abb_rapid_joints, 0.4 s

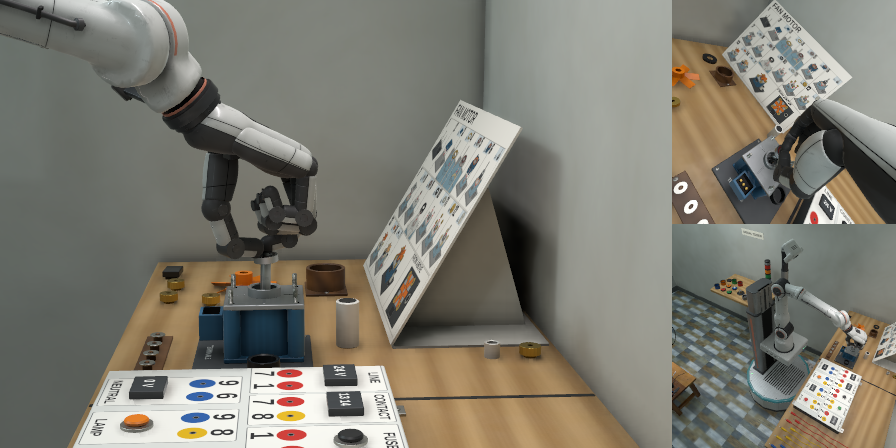R joints -7 -11 117 12 44 -48, 550 139 118, 5 3 -100, 87 50 6, 0, tips 25 56 152, 27 74 151, 9 61 101, -14 58 90, -31 56 81. Torso joints 303. Base. Camera 672 -1045 390, -4 98 -19, 100 4 0
MoveAbsJ [-7.2,-11.0,117.2,12.3,44.3,-48.3], vmax, fine, tool0;
g_MoveTo 0.0;
Set_thumb [24.7,55.6,151.6];
Set_index [27.5,74.0,150.6];
Set_middle [8.9,61.3,100.8];
Set_ring [-13.9,58.0,89.9];
Set_little [-30.6,56.1,81.2];
Set_torso [302.5];
Set_base [0.0,0.0,0.0];

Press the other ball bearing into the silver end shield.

MoveAbsJ [-7.4,-10.7,117.1,11.4,44.7,-47.7], vmax, fine, tool0;
Set_thumb [24.7,54.9,154.1];
Set_index [25.6,80.0,156.6];
Set_middle [8.9,62.2,101.9];
Set_ring [-13.8,57.0,91.1];
Set_little [-30.2,56.0,81.3];
Set_torso [301.7];
Set_base [0.1,-0.2,0.0];
